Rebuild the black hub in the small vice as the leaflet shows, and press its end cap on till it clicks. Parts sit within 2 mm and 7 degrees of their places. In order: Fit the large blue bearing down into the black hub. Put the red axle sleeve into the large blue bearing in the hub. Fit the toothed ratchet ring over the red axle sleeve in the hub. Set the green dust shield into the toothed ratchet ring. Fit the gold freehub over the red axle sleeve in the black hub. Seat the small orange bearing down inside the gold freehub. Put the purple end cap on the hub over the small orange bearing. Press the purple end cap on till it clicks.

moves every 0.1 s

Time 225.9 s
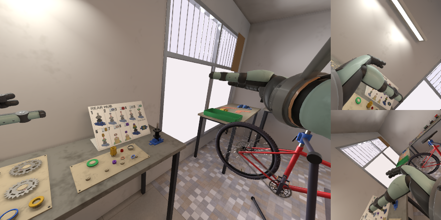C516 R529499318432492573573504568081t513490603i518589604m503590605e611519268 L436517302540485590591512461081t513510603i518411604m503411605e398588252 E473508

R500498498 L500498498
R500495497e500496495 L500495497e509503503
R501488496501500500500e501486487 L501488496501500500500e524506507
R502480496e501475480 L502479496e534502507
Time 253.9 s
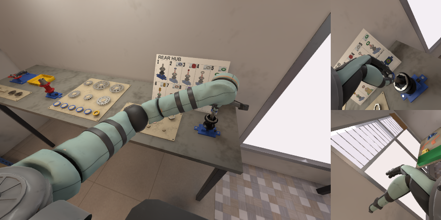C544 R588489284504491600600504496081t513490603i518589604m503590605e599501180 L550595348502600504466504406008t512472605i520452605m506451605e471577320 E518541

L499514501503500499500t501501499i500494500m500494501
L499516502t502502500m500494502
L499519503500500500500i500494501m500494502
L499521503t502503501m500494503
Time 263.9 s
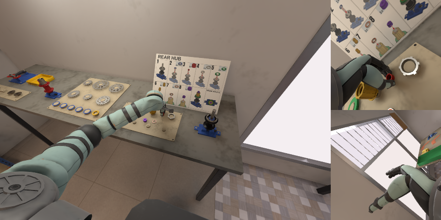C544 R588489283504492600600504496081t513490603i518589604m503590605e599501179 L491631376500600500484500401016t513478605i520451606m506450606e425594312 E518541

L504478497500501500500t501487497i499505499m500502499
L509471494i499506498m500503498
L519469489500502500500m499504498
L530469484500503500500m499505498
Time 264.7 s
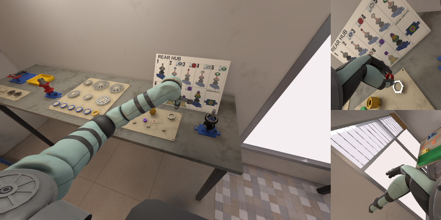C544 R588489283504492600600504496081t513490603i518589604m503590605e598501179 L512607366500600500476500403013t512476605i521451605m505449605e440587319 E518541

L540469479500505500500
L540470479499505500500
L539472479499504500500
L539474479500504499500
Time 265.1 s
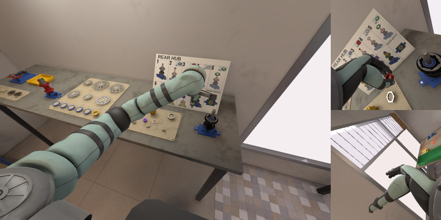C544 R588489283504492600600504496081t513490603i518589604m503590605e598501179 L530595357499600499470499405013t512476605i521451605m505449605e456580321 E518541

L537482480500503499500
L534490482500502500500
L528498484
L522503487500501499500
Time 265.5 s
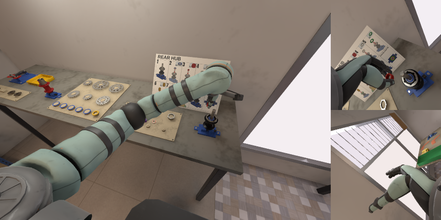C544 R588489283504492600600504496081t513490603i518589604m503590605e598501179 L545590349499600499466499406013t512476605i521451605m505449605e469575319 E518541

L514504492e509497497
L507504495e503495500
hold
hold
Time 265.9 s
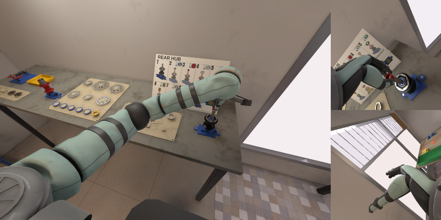C544 R588490283504492600600504496081t513490603i518589604m503590605e598501179 L550593347500600499466499406013t512476605i521451605m505449605e472574319 E518541

hold
hold
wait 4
L498498500
hold
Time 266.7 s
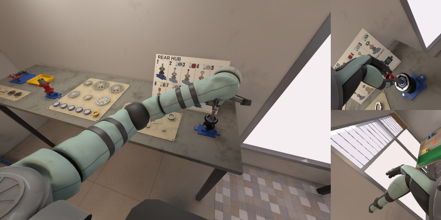C544 R588490283504492600600504496081t513490603i518589604m503590605e598501179 L550593347500600499466499406013t512476605i521451605m505449605e471574319 E518541

hold
L498499499
hold
hold
L499498499
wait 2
L499499499
L500501499
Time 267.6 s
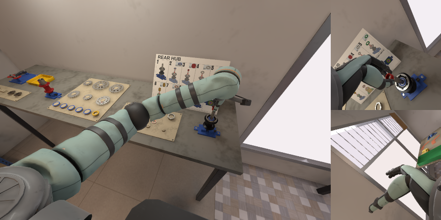C544 R588490283504492600600504496081t513490603i518589604m503590605e598501179 L550593347500600499466499406013t512476605i521451605m505449605e471574319 E518541

L500502499
L499503499
L499503500
L499504500
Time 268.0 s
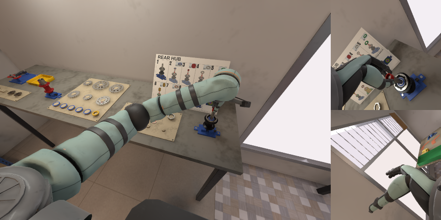C544 R588490283504492600600504496081t513490603i518589604m503590605e598501179 L550595347500600499466499406013t512476605i521451605m505449605e471575319 E518541

L498507499
L498510499
L499512500
L499514500
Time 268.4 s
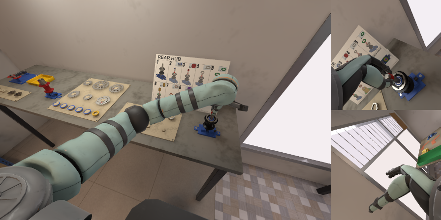C544 R588490283504492600600504496081t513490603i518589604m503590605e598501179 L550599347500600499466499406013t512476605i521452605m505449605e471577318 E518541

L498515499
L498514499
L499511500t502489497
L499509499
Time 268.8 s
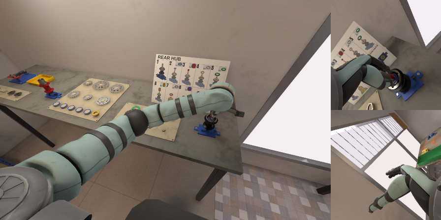C544 R588490283504492600600504496081t513490603i518589604m503590605e598501179 L550606347500600499466499406013t513476605i521452605m505449605e470580317 E518541

L498506499
L498503499
L499501499
hold
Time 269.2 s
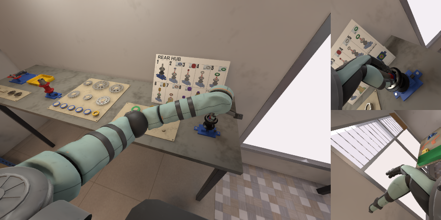C544 R588490283504492600600504496081t513490603i518589604m503590605e598501179 L550608347500600500466500406013t513476605i521452605m505449605e470581317 E518541

hold
Lt501492498i498504499m500503499
L499499500t500497500i499501500m500501500
Lt500501500i500499500m500499500
L499498499t500501500i501499500
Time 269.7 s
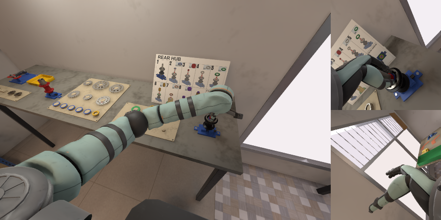C544 R588490283504492600600504496081t513490603i518589604m503590605e598501179 L550608348500600499466499406014t513477605i520451606m505449605e470581317 E518541

L498495499t500502500i501498500m500498500
L498494499t500503500i500497500m500497500
L499495499t500506500i500493500m500494500
Lt500508500i499488500m500490500
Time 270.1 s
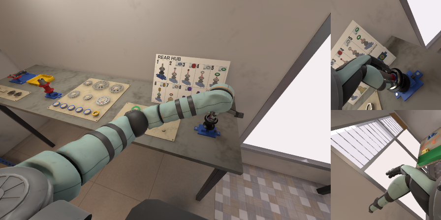C544 R588489283504492600600504496081t513490603i518589604m503590605e598501179 L550606347500600499466499406024t513481605i521445606m505444605e470581317 E518541

Lt500505500
hold
hold
L498488499
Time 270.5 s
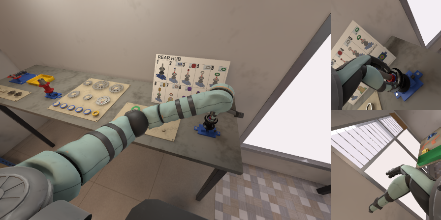C544 R588490283504492600600504496081t513490603i518589604m503590605e598501179 L550606347500600499466499406035t513485605i520437606m505437605e470581317 E518541

L498478499m501500500
L499475499
L499475499
L499475500
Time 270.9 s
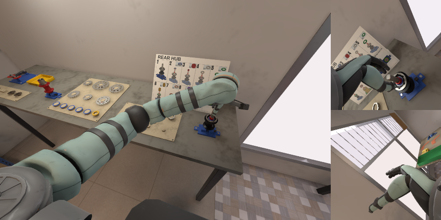C544 R588490283504492600600504496081t513490603i518589604m503590605e598501179 L550596347500600499466499406035t512485605i520437606m506437605e471577318 E518541

L499476500
L499485499
hold
L498498499
hold
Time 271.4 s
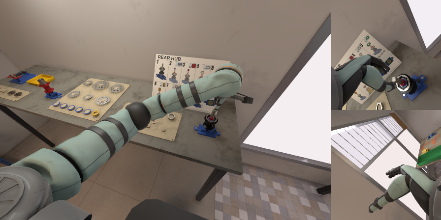C544 R588490283504492600600504496081t513490603i518589604m503590605e598501179 L550591347500600499466499406035t512485605i520437606m506437605e472574319 E518541

hold
Lt500502500i499496500m499503498
Lt500510501i497488501m499514490
Lt500519500i495480500m499525473
Lt501522498i495479498m500521465
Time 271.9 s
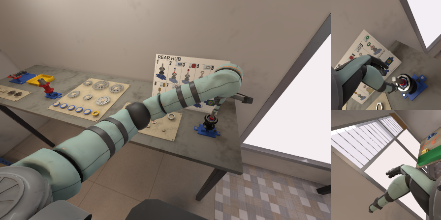C544 R588490283504492600600504496081t513490603i518589604m503590605e598501179 L550591347500600499466499406043t512494606i517425607m504452594e472574319 E518541

Lt500517498i495486497m501512472
Lm501503486
Lt500504499m500502494
Lm500500496
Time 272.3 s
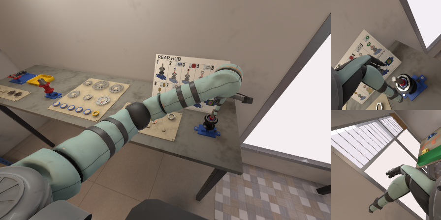C544 R588490283504492600600504496081t513490603i518589604m503590605e598501179 L550591347500600499466499406060t513510603i513411604m505464566e472574319 E518541

L498499500t500494501i500502501
L495501501500499499500t500488501i500508501m500499498
L490504503500498496500t500486501i500511501
L482508507499496492500t500495500i500512500
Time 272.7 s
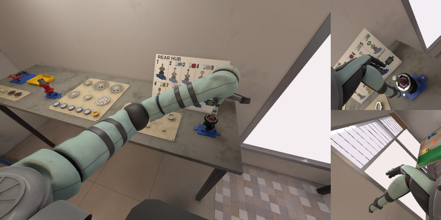C544 R588490283504492600600504496081t513490603i518589604m503590605e598501179 L548592348502600499467500406046t513500605i513419605m505463563e470575319 E518541

L476512510498493488500t500495500i500505500e468519504
L475513510497492485500t500496500i500503500
L476513509497492484500t500491500i500506501m500500498
L477512509497491484500t500499500i500502500m500500499
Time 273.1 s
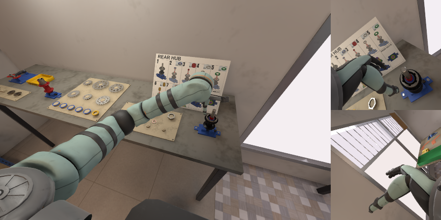C544 R588489283504492600600504496081t513490603i518589604m503590605e598501179 L539597352523597497478502402036t513494605i513426605m505463562e456584319 E518541

L477513509497491484500m500500501
L476514509497491485500m500500501
L474515510497491485500i500499500
L470518512498492487500
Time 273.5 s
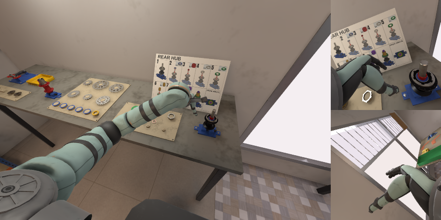C544 R588489283504492600600504496081t513490603i518589604m503590605e598501179 L530604357546589497492501400037t513495605i513427605m505463562e441594314 E518541

L467520514499491490500
L464522515500488491500
L462525515500486492500
L465525514501486493500
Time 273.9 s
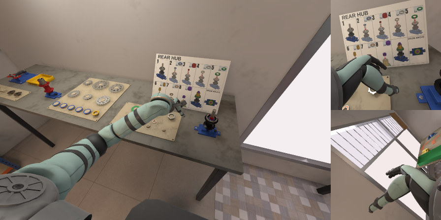C544 R588489283504492600600504496081t513490603i518589604m503590605e599501179 L515614364558581506509500400037t513495605i513426605m505463562e428603306 E518541

L469523512501486494500e482512482
L476520510501489495500
L482516508501493497500
L487511505500495499500
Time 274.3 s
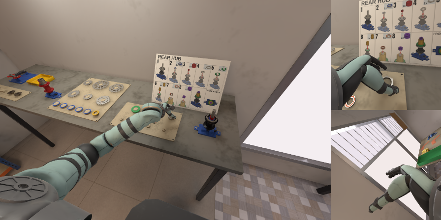C544 R588489283504492600600504496081t513490603i518589604m503590605e599501179 L504623369562576516525500403037t513495605i513426605m505463562e422607299 E518541

L492506502500497499500
L497503500
hold
hold
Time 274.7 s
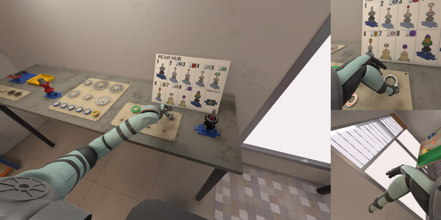C544 R588489283504492600600504496081t513490603i518589604m503590605e599501179 L502625370563576518528500404037t513495605i513426605m505463562e421608298 E518541

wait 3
L500498499
hold
hold
L500503499t500498500i500503500
L500507498
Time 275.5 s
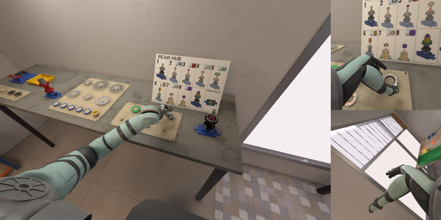C544 R588489283504492600600504496081t513490603i518589604m503590605e599501179 L502627370563576518528500404036t513494605i513428605m505463562e421608298 E518541

L500508498500501500500t500493500i500507500m500500498
L500506499t500501500i500501500m501500500
L500504499t500496500i500504500m500500499
L500502499t499500500i500499500m500500501
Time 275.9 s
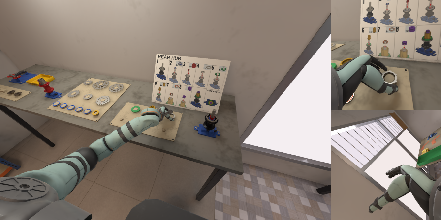C544 R588489283504492600600504496081t513490603i518589604m503590605e599501179 L503630370563576517527500404031t513491605i513432605m505463562e421609297 E518541

Lt500499500
L499499499
L499499499
hold
Lt500498500i500503500
Lt500496500i500505500
L499498499t500495500i500505500
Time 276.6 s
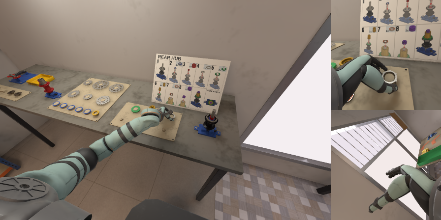C544 R588489283504492600600504496081t513490603i518589604m503590605e599501179 L503630370563576517527500404028t513489605i513433605m505463562e421609297 E518541

Lt500496500i500505500
Lt500496500i500505500
L499499499t500496500i500505500
Lt500498500i500503500
Lt500493499i501506499m500500498
Lt500490498i501509498m500500497
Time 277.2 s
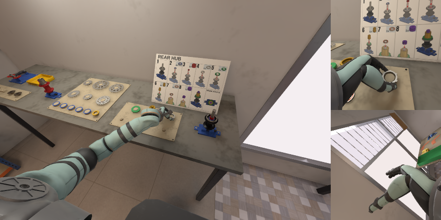C544 R588489283504492600600504496081t513490603i518589604m503590605e599501179 L502630369563576517527500404023t513486605i513438606m505463562e421609297 E518541

L499498499
L500494499t501489498i501511498m500500497
L500488499
L503479498500502500500m500500497
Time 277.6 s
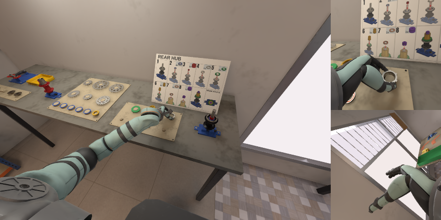C544 R588489283504492600600504496081t513490603i518589604m503590605e599501179 L502628369563576517527500404022t513485604i513438605m505463558e421609297 E518541

L506471496500505500500e499489512
L515468492500508500500e503487515
L524468489500510500500m500500498e509488516
L531466486500513500500e514487519
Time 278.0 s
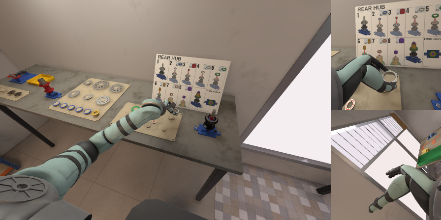C544 R588489283504492600600504496081t513490603i518589604m503590605e599501179 L509615366564576510516500401022t513485604i513438605m505463556e423604303 E518541

L535465484500515500500e516484520
L536464483500517500500m500500498
L535464483500518500500
L536466483500517499500
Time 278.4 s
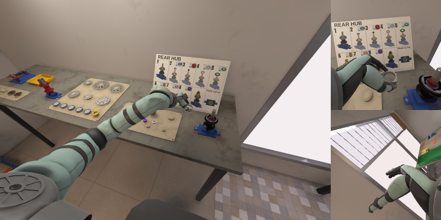C544 R588489283504492600600504496081t513490603i518589604m503590605e598501179 L525601359564576494492500400022t513485604i513438605m505463554e431596312 E518541

L537468483500516499500
L537475483500513500500
L535483483500510500500
L530492485500507500500
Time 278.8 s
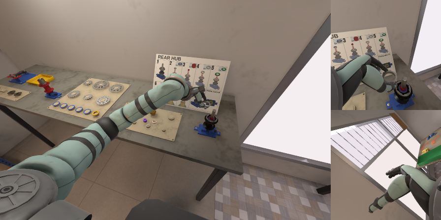C544 R588489283504492600600504496081t513490603i518589604m503590605e598501179 L541590351562576482472500404022t513485604i513438605m505463553e443589318 E518541

L524501487500504499500
L515511492500502499500
L507518496
L501521498
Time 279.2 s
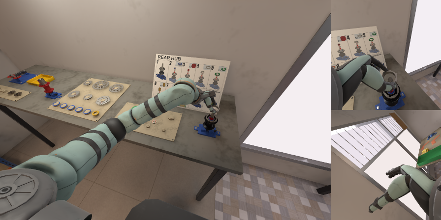C544 R588489283504492600600504496081t513490603i518589604m503590605e598501179 L549595348561576479468499405022t513485604i513438605m505463553e448591316 E518541

L499520499
L498515499
L498509499
L499504499
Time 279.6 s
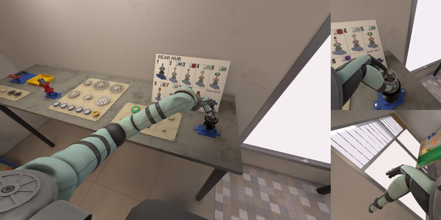C544 R588489283504492600600504496081t513490603i518589604m503590605e598501179 L549602348562576479468500405022t513485604i513438605m505463553e447595314 E518541

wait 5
L498498499
hold
hold
L499498500
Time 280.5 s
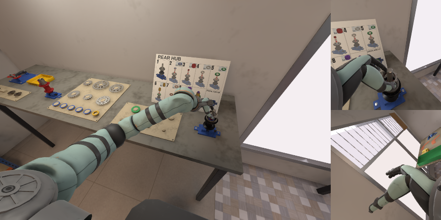C544 R588489283504492600600504496081t513490603i518589604m503590605e598501179 L549602348561576479468500405022t513485604i513438605m505463553e447595314 E518541

hold
hold
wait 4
L499501499
L499503498
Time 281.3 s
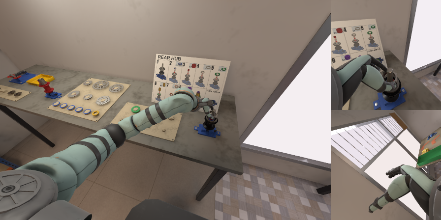C544 R588489283504492600600504496081t513490603i518589604m503590605e598501179 L549603348561576479468500405022t513485604i513438605m505463553e447595314 E518541

L499505498
L499506499
L499506499
L499505499
